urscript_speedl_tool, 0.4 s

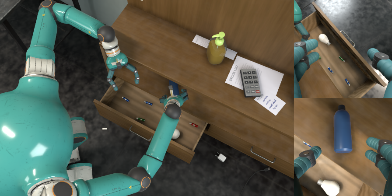R 93 1348 601, 9 74 66, 97 -21 11, 72, tips 0 -44 145, 12 45 147, -12 45 147. L -127 1201 592, 29 76 -58, -94 10 -33, 79, tips 0 49 145, 12 -47 147, -12 -47 147. Camera 1737, -3 92 40, 100 3 0

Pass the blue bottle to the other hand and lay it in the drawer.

speedl(in_tool([-0.022, -0.004, 0.113, 0.08, -0.02, 0.07]), a=5) # right
rq_move(132) # right
set_thumb([0.000, 0.011, 0.000]) # right
set_index([0.000, -0.015, 0.000]) # right
set_middle([0.000, -0.015, 0.000]) # right
speedl(in_tool([0.000, 0.000, 0.000, 0.00, 0.00, 0.00]), a=5) # left
rq_move(95) # left
set_thumb([0.000, 0.000, 0.000]) # left
set_index([0.000, 0.000, 0.000]) # left
set_middle([0.000, 0.000, 0.000]) # left
